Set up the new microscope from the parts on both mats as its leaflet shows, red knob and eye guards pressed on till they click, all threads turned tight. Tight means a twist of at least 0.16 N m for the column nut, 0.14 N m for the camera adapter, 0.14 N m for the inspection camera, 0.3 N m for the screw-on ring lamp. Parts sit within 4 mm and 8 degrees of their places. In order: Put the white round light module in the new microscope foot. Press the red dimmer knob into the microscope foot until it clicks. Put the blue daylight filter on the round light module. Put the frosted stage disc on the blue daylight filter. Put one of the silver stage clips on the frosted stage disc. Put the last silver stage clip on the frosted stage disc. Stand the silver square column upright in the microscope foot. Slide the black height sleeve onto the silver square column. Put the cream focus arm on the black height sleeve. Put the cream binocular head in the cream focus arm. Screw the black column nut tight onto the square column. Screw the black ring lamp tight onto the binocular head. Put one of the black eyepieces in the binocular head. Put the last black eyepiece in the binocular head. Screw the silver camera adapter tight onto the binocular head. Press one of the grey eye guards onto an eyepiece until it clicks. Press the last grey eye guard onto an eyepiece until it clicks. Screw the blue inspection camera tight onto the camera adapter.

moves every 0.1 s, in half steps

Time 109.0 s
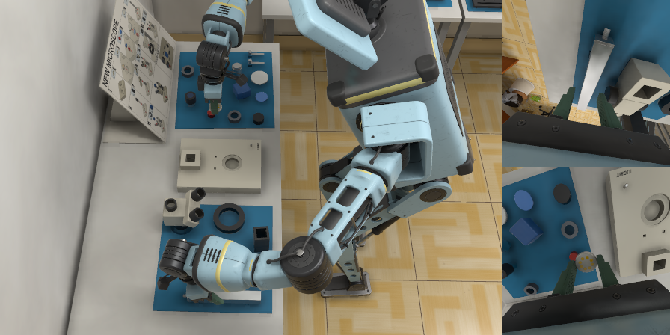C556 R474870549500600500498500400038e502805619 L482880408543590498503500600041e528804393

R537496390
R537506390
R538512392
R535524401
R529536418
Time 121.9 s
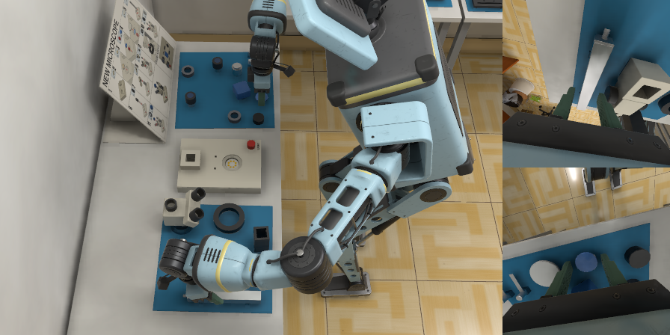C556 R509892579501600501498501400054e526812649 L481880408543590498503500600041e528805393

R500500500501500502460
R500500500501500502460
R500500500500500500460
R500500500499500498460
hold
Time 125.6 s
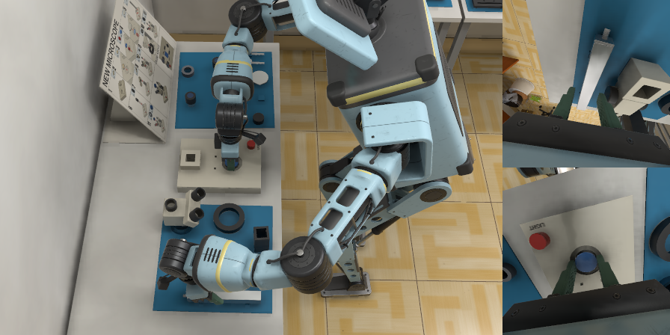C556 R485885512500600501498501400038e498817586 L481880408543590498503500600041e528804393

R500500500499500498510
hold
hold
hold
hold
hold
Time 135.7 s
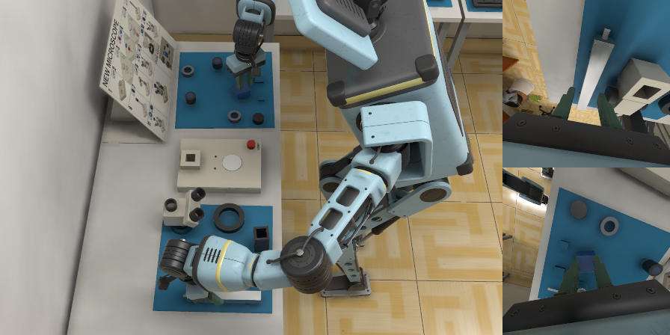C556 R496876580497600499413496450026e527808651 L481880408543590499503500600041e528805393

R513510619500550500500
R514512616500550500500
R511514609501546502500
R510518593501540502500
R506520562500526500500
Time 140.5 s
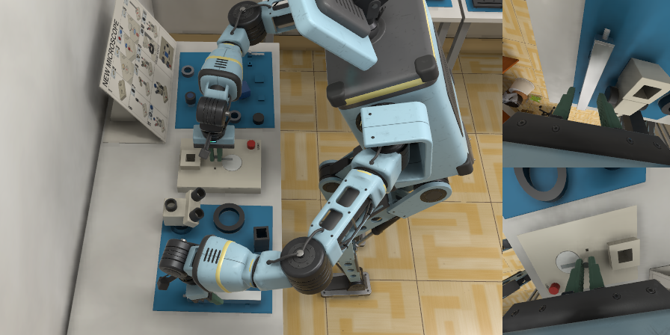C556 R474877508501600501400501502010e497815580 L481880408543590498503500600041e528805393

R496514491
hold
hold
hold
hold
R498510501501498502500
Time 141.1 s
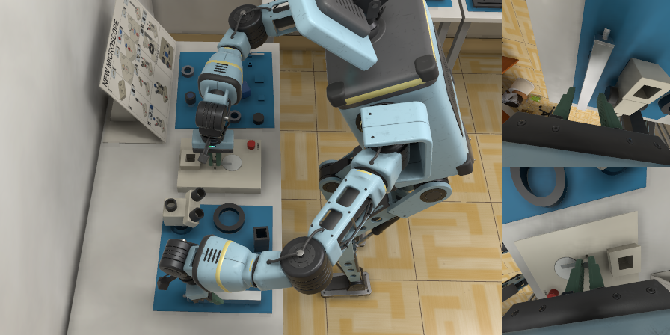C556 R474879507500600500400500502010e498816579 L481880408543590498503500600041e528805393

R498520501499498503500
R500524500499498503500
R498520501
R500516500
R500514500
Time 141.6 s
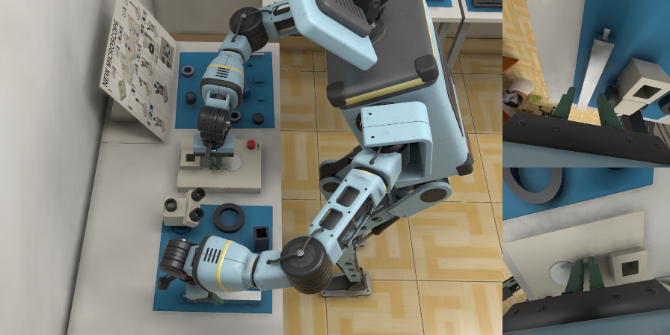C556 R473884507498600500400498501010e498818579 L481880408543590498503500600041e528805393

R500510500
hold
hold
R500504500500500500513
hold
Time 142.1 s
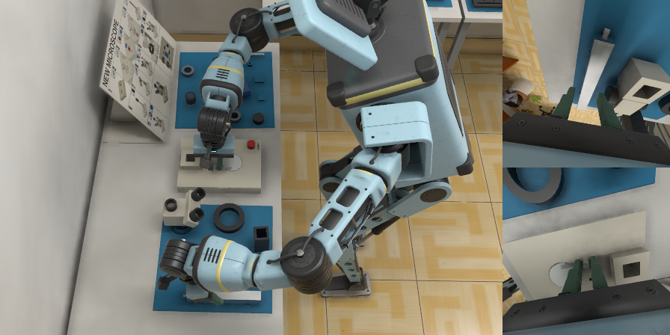C556 R473885507498600500400498501023e499819579 L481880408543590498503500600041e528805393

hold
hold
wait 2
R501488502
R504470509500500500503
R509458538
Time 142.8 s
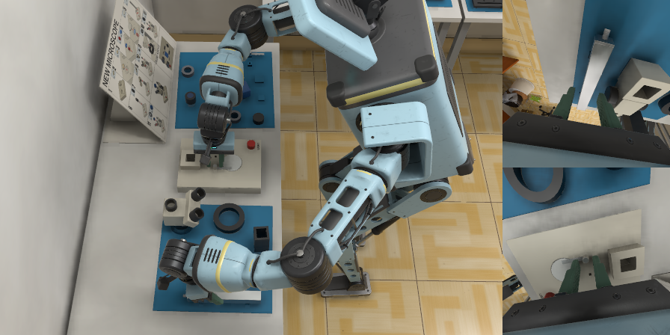C556 R474880509498600500400498501026e498817580 L481880408543590499503500600041e528805393

R516458574
R520466600
R524478617500500500500
R526486623
R524492621
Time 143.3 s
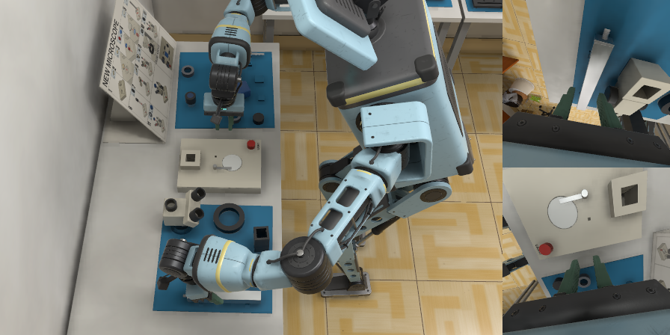C556 R481873538497600500400497501026e500814609 L481880408543590499503500600041e528805393

R524496621e540484616
R526498623500498500500e550482613
R526500623e561484611
R526504623503500501500e571486604
R526506623e579482599
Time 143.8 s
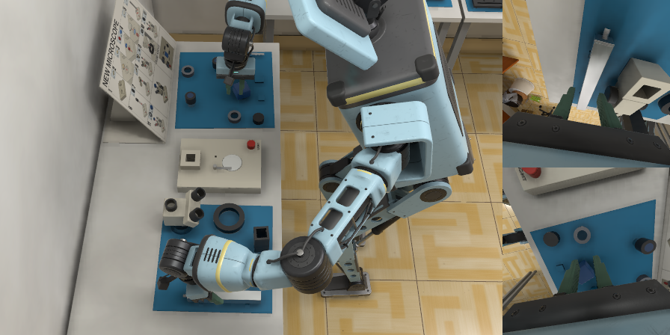C556 R488873572496600500400496500026e516809640 L481880408543590499503500600041e528804393

R526506623500500500500
R524508621500500500500
R524510621
R524514621
R523514620501500502500
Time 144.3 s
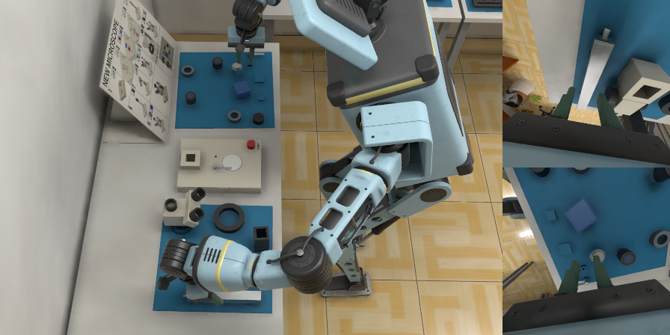C556 R496876605496600500400496500026e543804661 L481880408543590499503500600041e528804393

R522518614
R520522600
R514522570
R506520537
R502514513
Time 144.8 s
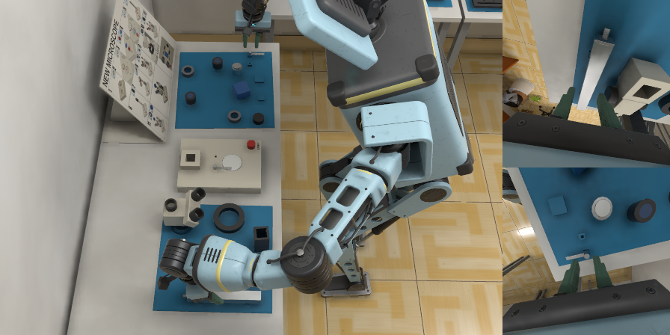C556 R500882625496600500400496500026e561801668 L481880408543590498503500600041e528804393

hold
R500500500
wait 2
R497516499
R496534498500498500500
R496538498
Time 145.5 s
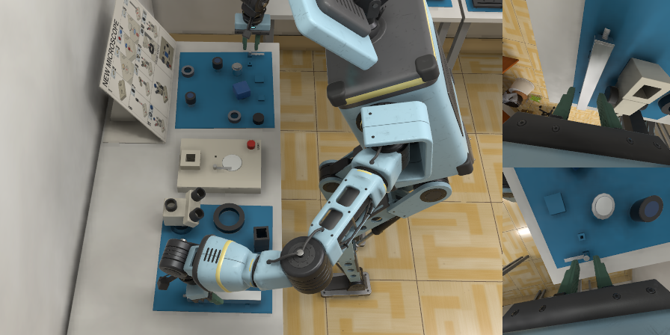C556 R500885625496600500400496499026e559802667 L481880408543590498503500600041e528804393

R497532499
R500518500
hold
R500500500
R500500500498500501474
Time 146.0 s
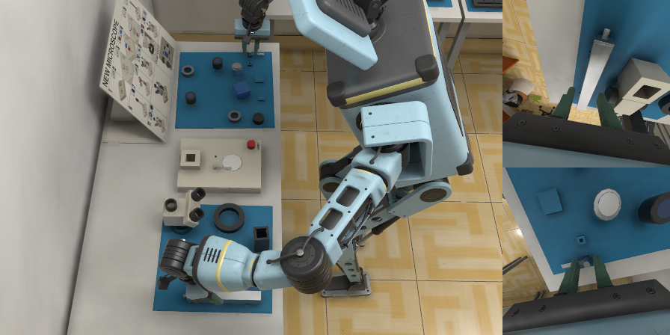C556 R500890625496600500400496499026e558803667 L481880408543590498503500600041e528804393

hold
hold
hold
hold
hold
R500494500
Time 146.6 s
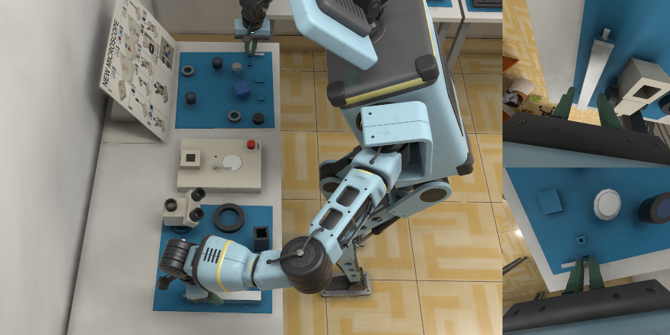C556 R500890625495600500400495499010e558803667 L481880408543590498503500600041e528804393

R500488500
R499482498
R498476494
R495464475
R488456447e467496491
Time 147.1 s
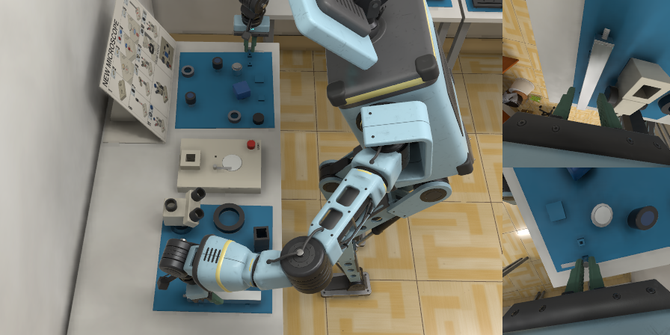C556 R499882620495600500400495499010e558802667 L482880408543590498503500600041e528804393

R481456419502500499500e438502480
R477462399501502497500e418510469
R477468388
R477472385501500497500
R476476386
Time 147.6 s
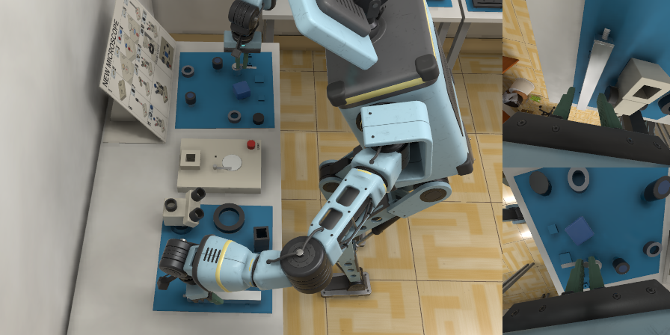C556 R492873592497600501400497500010e536805658 L481880408543590498503501600041e528804393

R476480386499500498500e406510429
R476484386e411504423
R474486384499502498500
R476488383
R476492383
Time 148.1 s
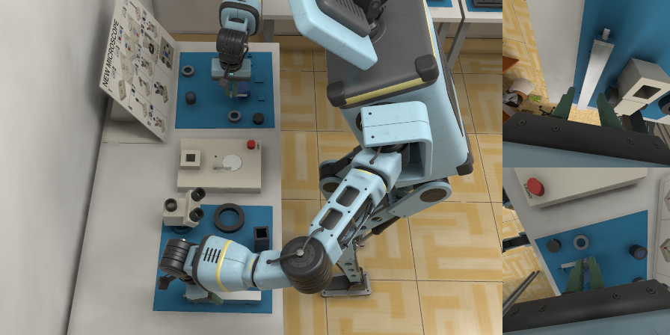C556 R484869560498600500400498501010e512808635 L481880408543590498503501600041e528804393

R474496384500500500500
R474500384499500498500
R474504384
R476512386
R477524395500502500500
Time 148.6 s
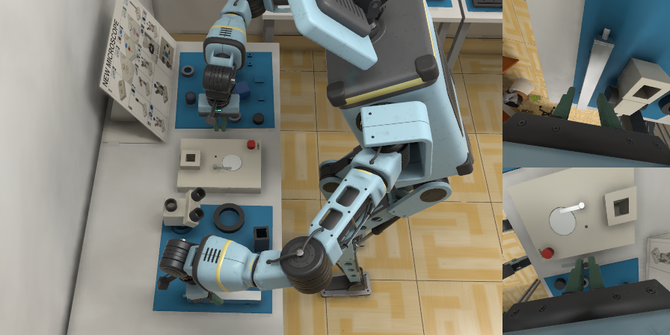C556 R477871528500600500400500501010e498811605 L481880408543590498503501600041e528804393

R480536410
R488538443
R494534477498500501500
R498522497
hold
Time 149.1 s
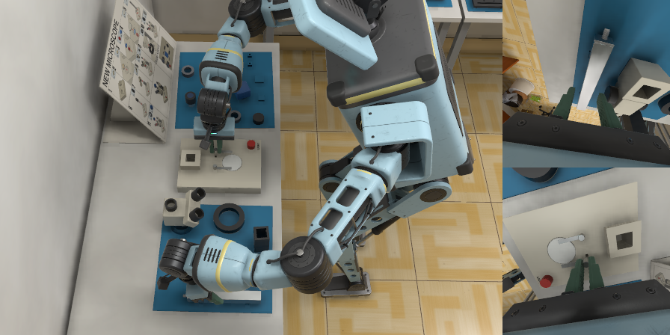C556 R474878517500600500400500502010e497815590 L481880408543590498503501600041e528805393

hold
hold
hold
R497510499500496500500
R496518498502494499500
R498522497502496499500
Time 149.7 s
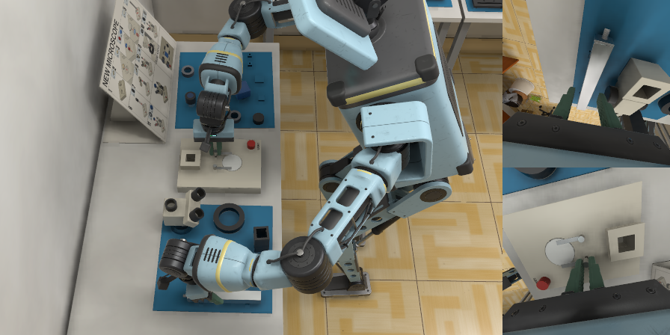C556 R474881517500600501400500499010e498816589 L481880408543590498503500600041e528805393

R499520498500498500500
R500518500
R499520503
hold
hold
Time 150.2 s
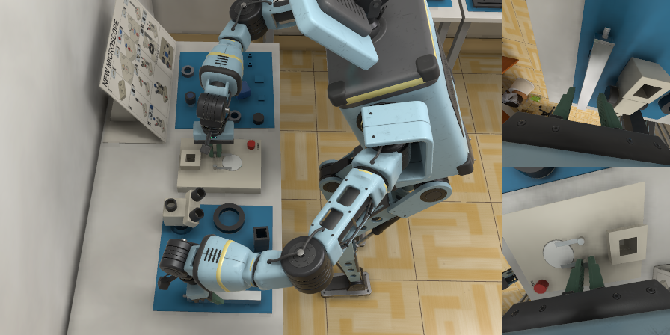C556 R474882517500600500400500499010e498817589 L482880408543590498503500600041e528805393

R501518502
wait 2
R499508503
R499500503
R501490502
R501482502
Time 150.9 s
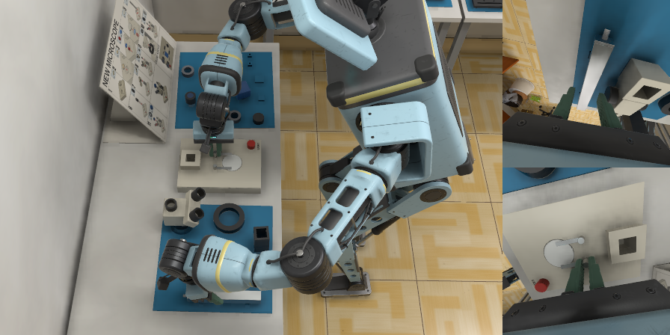C556 R474881517500600501400500499010e498817589 L481880408543590498503500600041e528805393

R501484502
hold
hold
hold
hold
R499508498501496502500
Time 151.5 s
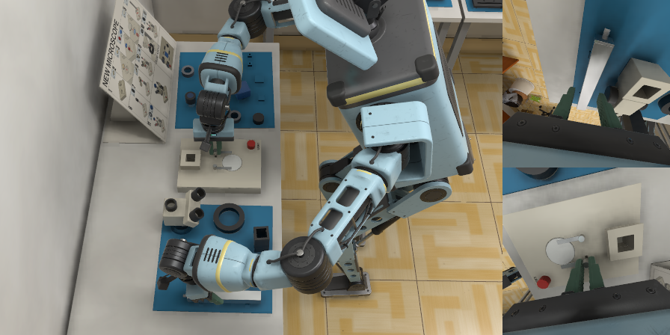C556 R474880517500600501400500498010e497816589 L481880408543590498503500600041e528804393

R498514497501494504500
R499516498501496504500
R500516500501498502500
R500516500
R500518500
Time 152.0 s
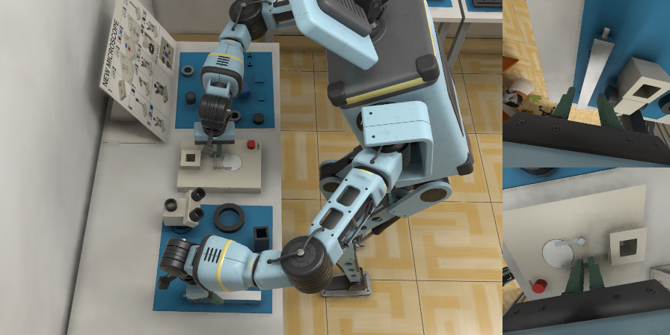C556 R473882517498600502400498495010e498817588 L482880408543590498503500600041e528804393

R500520500
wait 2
R501512504
R499506506
R498504504
R495504503
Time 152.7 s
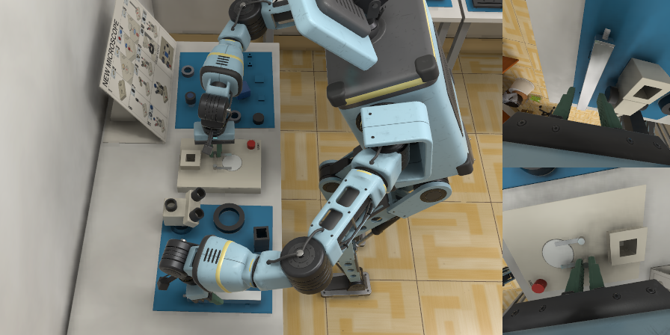C556 R473882517498600501400498495010e498817589 L481880408543590498503500600041e528805393

R496504501
R498504497
R501504494
R504504495
R506504498
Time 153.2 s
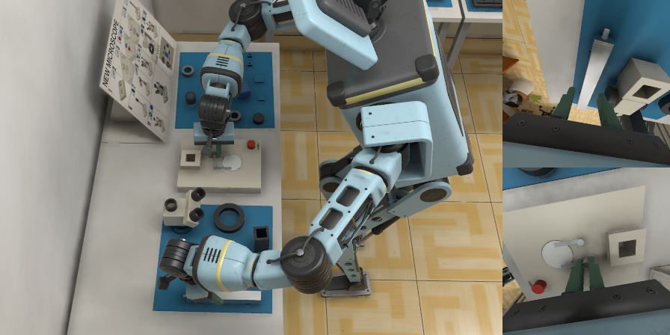C556 R473882516498600502400498496010e498817588 L481880408543590498503500600041e528804393

R507504503
R505504504
R502504506
R498504508
R496504508
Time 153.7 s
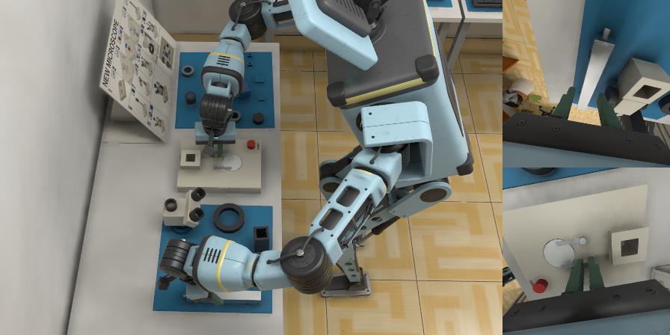C556 R474882517498600501400498495010e498817589 L482880408543590499503500600041e528804393

R497504502
R498502497
R498506497
R499508498
R499508498
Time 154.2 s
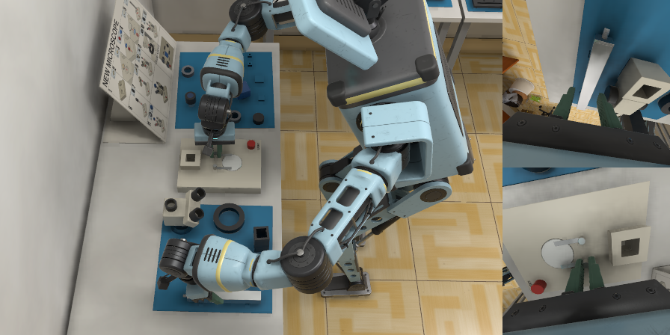C556 R474884517498600502400498496010e498817588 L482880408543590498503500600041e528804393

R499508498
hold
hold
R498502497498500501513
hold
